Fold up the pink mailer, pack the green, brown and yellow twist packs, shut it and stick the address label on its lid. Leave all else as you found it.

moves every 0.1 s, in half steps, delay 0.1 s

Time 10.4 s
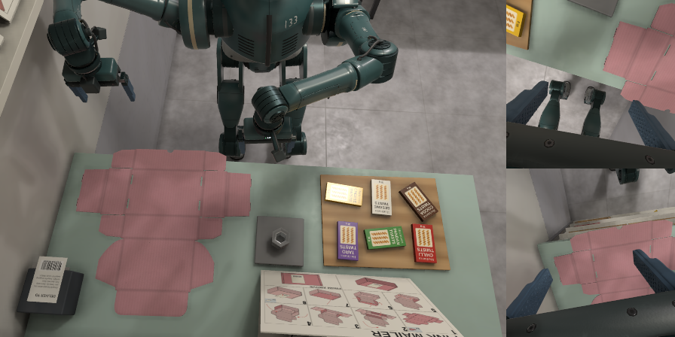C568 R407698380500600501600500502110e387666448 L507717352500600500400500499110e572673388

hold
B500503495
B500509482
B500516470
B500517467
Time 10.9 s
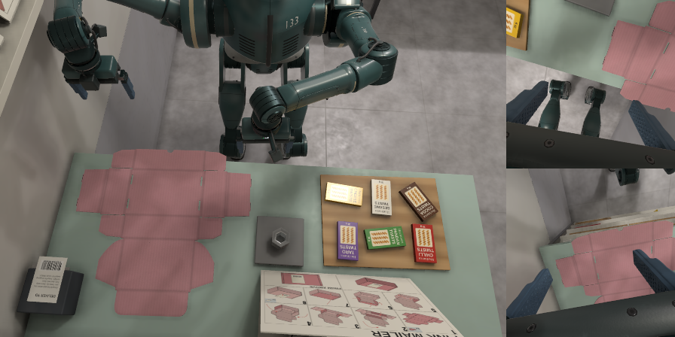C568 R406698383500600501600500498110e388666451 L505717352500600500400500502110e571673387

B500512477
hold
hold
hold
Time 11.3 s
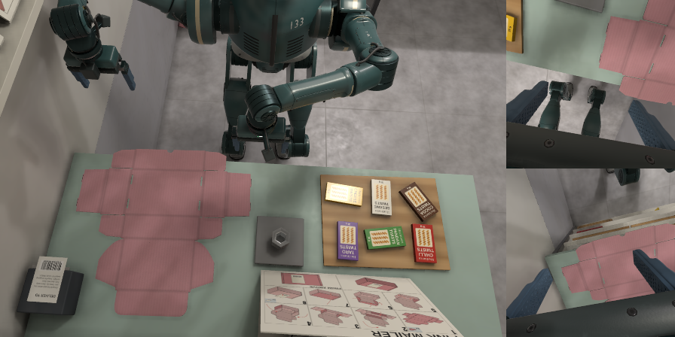C568 R406698389500600501600500493110e392666459 L503717352500600500400500507110e571673383

hold
hold
R522530485498516473460 L485514516514484505460
R546560469495530446460 L470526532529470510460
R552574458495538435460 L460532540536464511460
